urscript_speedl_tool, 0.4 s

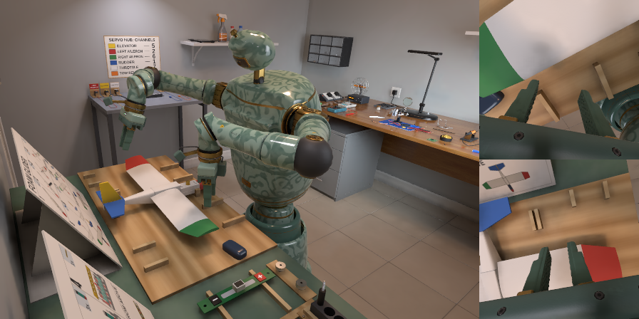R -376 409 1039, -28 94 -19, -58 0 81, 24. L -66 477 828, 0 100 1, 10 -1 99, 56. Base. Camera 569, 2 39 92, 100 -4 0

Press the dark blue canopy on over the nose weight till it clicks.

speedl(in_tool([0.000, 0.000, 0.000, 0.00, 0.00, 0.00]), a=5) # right
rq_move(199) # right
speedl(in_tool([-0.138, -0.181, 0.000, 0.01, -0.01, 0.95]), a=5) # left
rq_move(126) # left
set_base([0.000, 0.000, 0.000])
